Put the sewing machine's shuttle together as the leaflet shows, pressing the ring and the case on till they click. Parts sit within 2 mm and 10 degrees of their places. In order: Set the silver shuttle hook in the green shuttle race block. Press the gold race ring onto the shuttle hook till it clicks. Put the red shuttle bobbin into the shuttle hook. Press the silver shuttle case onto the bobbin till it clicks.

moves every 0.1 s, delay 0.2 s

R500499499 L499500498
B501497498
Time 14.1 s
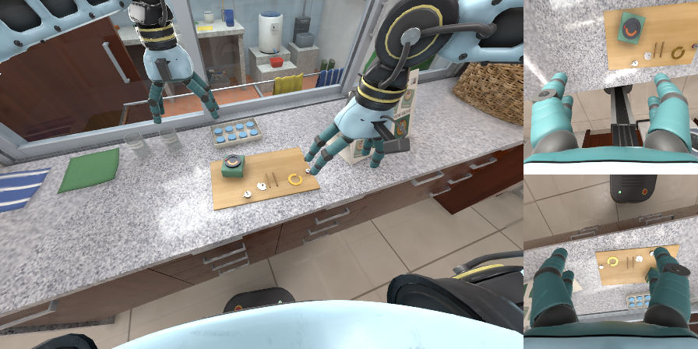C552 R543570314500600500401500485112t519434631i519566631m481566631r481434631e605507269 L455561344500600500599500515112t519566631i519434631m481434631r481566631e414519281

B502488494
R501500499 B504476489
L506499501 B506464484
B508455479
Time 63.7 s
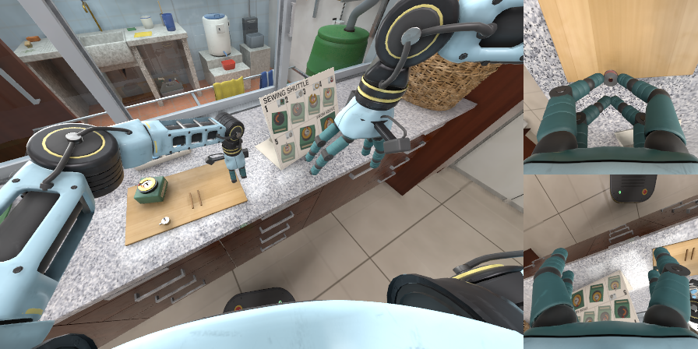C552 R543570314500600500401500485112t519434631i519566631m481566631r481434631e604507269 L477633351500600500467500595016t518516630i519483631m481494630r481506630e430552295

L449487492
L443485491t500496499i500508498m500506497r500494497
L440485490499499500500t500495499i500509497m500508496r500492496
L439484491t500493498i500511496m500510495r500491495
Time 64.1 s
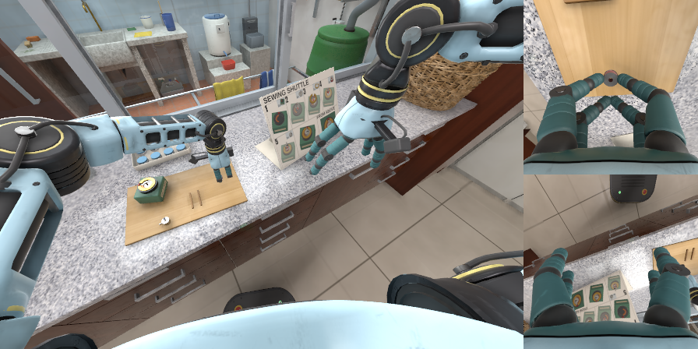C552 R543569314500600500401500485112t519434631i519566631m481566631r481434631e605507269 L462629349500600500467500594016t518516630i519483631m481494630r481506630e420548292

L439485491t500492498i500512496m500511495r500489495
L439486491500499500500t500491497i500514495m500513494r500488494
L439487491t500490496i500516494m500514493r500486493
L439490491500499501500
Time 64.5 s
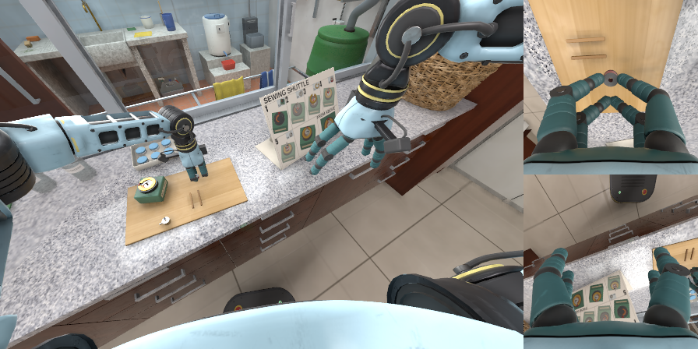C552 R543569314500600500401500485112t519434631i519566631m481566631r481434631e605507269 L442624346501600500466500594015t518515631i519484631m481494630r481506630e406544285

L438494491
L439497490499499501500t500491497
L441499491t500495498i500511496m500509496r500491496e481501480
L448500492t500496499i500509497m500507497r500493497e486501485
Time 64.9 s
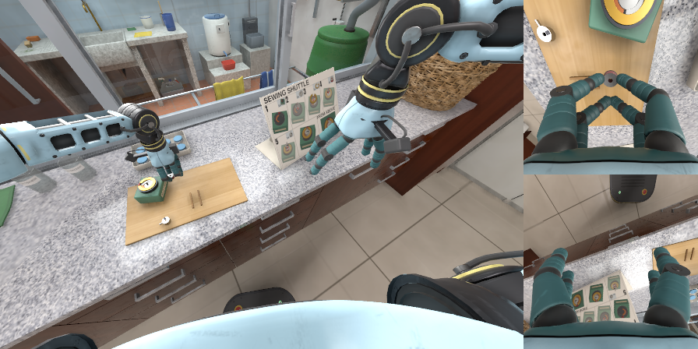C552 R543569314500600500401500485112t519434631i519566631m481566631r481434631e605507269 L421621344500600500465500594014t518515630i519484631m481495630r481506630e395543277

L457502493500499500500t500497499i500507497m500506497r500494497
L470503495t500496499
L481504496t500496499i500506498m500505498r500495498
L491503498
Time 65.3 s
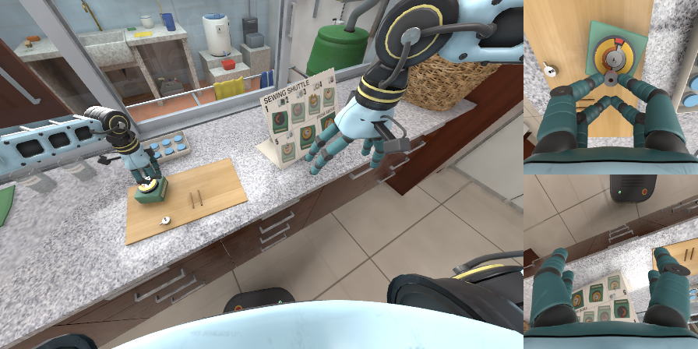C552 R543569314500600500401500485112t519434631i519566631m481566631r481434631e605507269 L404622341501600500464501593016t518516631i519484631m481494630r481506630e389543270

hold
hold
hold
hold
hold
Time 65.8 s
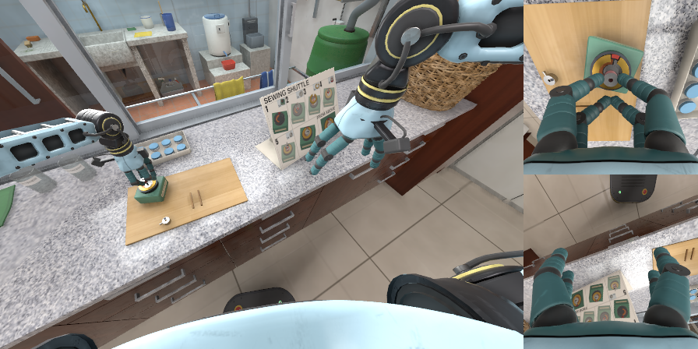C552 R543569314500600500401500485112t519434631i519566631m481566631r481434631e605507269 L401623341500600500464500593016t518516631i519484631m481494630r481506630e387544269

L501499499
L502499499
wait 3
L501501499
L501503499
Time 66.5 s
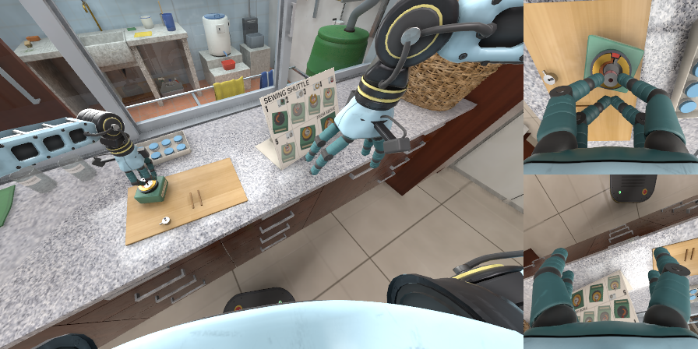C552 R543569314500600500401500485112t519434631i519566631m481566631r481434631e605507269 L401623341500600500464500593016t518516631i519484631m481494630r481506630e388544269

L501505499
L501505499
L500505499
L500504499
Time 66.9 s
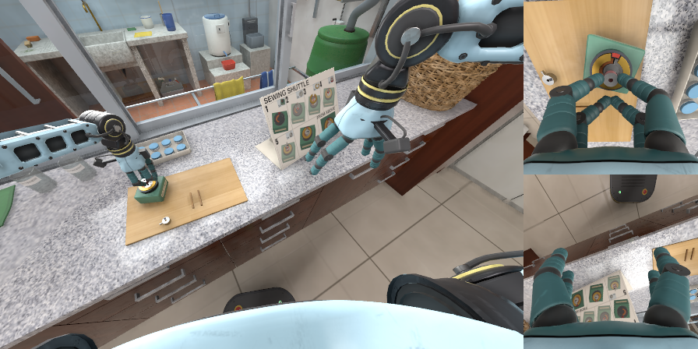C552 R543569314500600500401500485112t519434631i519566631m481566631r481434631e605507269 L401624341500600500464500593016t518516631i519484631m481494630r481506630e388545269

hold
hold
hold
L501501499
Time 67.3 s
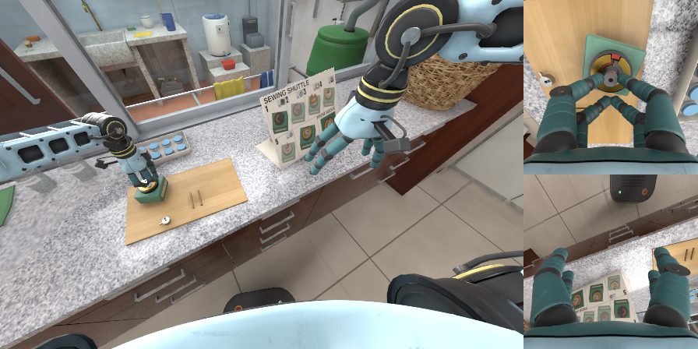C552 R543569314500600500401500485112t519434631i519566631m481566631r481434631e605507269 L401626341500600500464500593016t518516631i519484631m481494630r481506630e388545269

L501503499
L501503499
L500503499t500497499i500505499m500504498r500496498
Lt500499500i500502500m500501500r500499500
Lt500501500i500499500m500499500r500501500
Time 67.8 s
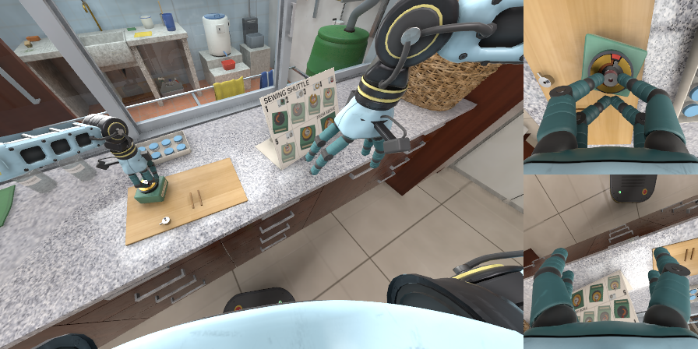C552 R543569314500600500401500485112t519434631i519566631m481566631r481434631e605507269 L401627341500600500464500593016t518516631i519484631m481494630r481506630e388546270

Lt500504500i500497500m500497500r500503500
Lt500506500i500494500m500495500r500505500
hold
hold
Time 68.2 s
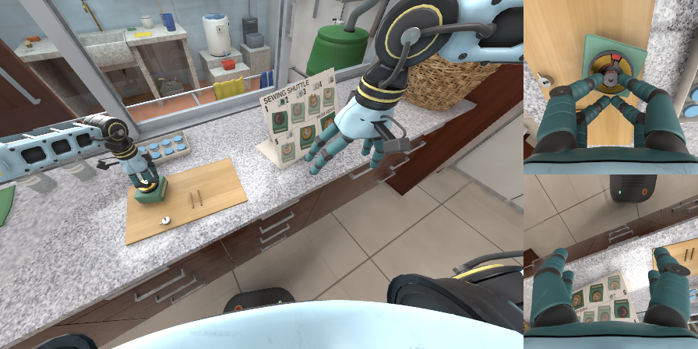C552 R543569314500600500401500485112t519434631i519566631m481566631r481434631e605507269 L401627341500600500464500593017t518516630i519484631m481492631r481508631e388546270

Lt500505501i500494501
Lt500504501i500495501
L500500499t500504501i500495501
L500499499t500504501
L500498499
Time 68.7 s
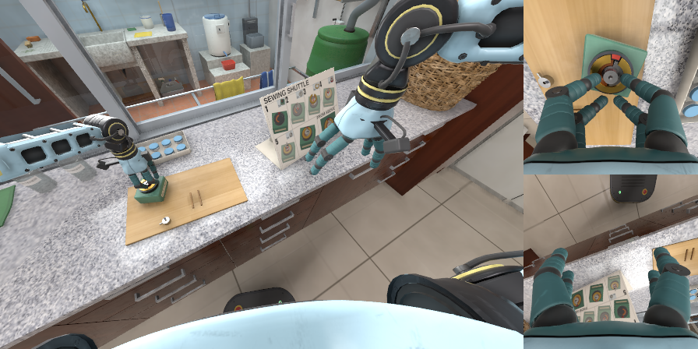C552 R543569314500600500401500485112t519434631i519566631m481566631r481434631e605507269 L401627341500600500464500593026t518521630i519479630m481488631r481512631e388546270

L500496499
L500492499i500502500
L501489498t500497500i500505500m500493500r500507500
L503487496t500495500
L505487493t500502500i500497500m500487500r500513500
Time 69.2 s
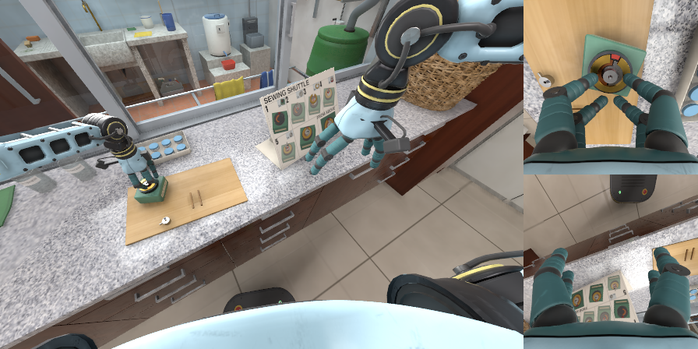C552 R543569314500600500401500485112t519434631i519566631m481566631r481434631e605507269 L401626341500600500464500593032t518524631i519476631m481488631r481512631e388546269

L512488483500499500500t500505500i500494500m500489500
L520490472500497500500i500494500r500508500
L529493460500494500500
L535497453500490500500
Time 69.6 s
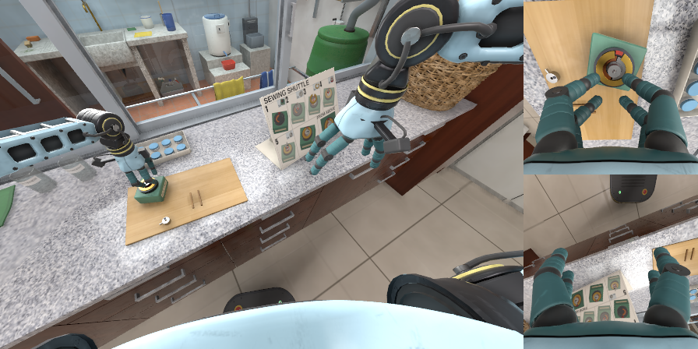C552 R543569314500600500401500485112t519434631i519566631m481566631r481434631e605507269 L403622339500600500463500593031t518524631i519477631m481478631r481522631e386544267

L537507450499488500500
L535517452499486500500
L529528460499486499500
L522533470499487499500
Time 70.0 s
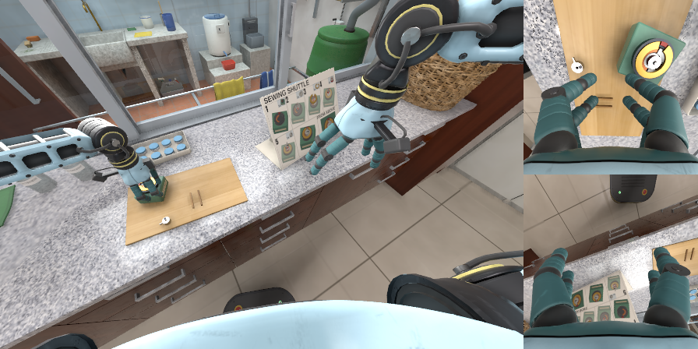C552 R543569314500600500401500485112t519434631i519566631m481566631r481434631e605507269 L412620327500600501456499590037t518527631i519474631m481474631r481526631e382542259

L515530480499490499500
L509522487499493499500
L505512493
hold
